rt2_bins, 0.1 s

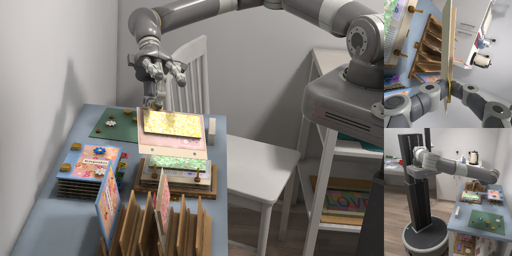R 464 335 215, -67 59 -46, -47 15 87, 0, tips 0 -10 175, 30 98 175, 0 8 177, -30 106 171. Base. Camera -428 1441 866, 51 -73 -45, -79 -60 7

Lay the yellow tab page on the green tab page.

0 129 117 124 128 138 115 254 128 128 128 128 128 128 128 128 128 128 128 128 128 128 128
